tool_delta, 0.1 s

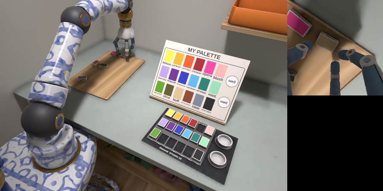R -75 496 952, 1 100 0, 93 -1 -38, 40, tips 0 -53 147, 13 8 147, -13 8 147. Base. Camera 540, 2 64 77, 100 -4 0

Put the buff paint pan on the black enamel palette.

R505499503500501502501t500500500i500500500m501500500
